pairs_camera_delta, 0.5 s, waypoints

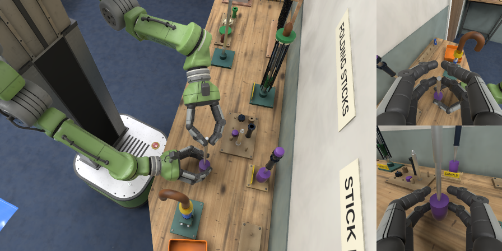R 53 126 830, 95 2 32, 15 85 -50, 29, tips 18 -23 147, 18 22 147, -18 23 146, -18 -23 147. L 49 37 664, 14 99 4, -99 14 -6, 4, tips 18 10 147, 18 -10 147, -18 -11 147, -18 11 147. Base. Camera 832, -2 -50 -87

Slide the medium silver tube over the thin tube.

R: position x=+0 y=+1 z=+1 grip=+1 thumb thumb_x=+0 thumb_y=+0 thumb_z=+0 index index_x=+0 index_y=+0 index_z=+0 middle middle_x=+0 middle_y=-9 middle_z=-2 ring ring_x=+0 ring_y=+9 ring_z=-2 | L: position x=+1 y=+22 z=+37 rotation rx=+0.5 ry=+0.1 rz=-0.1 index index_x=+0 index_y=+0 index_z=+0 middle middle_x=+0 middle_y=+11 middle_z=-5 ring ring_x=+0 ring_y=-10 ring_z=-4
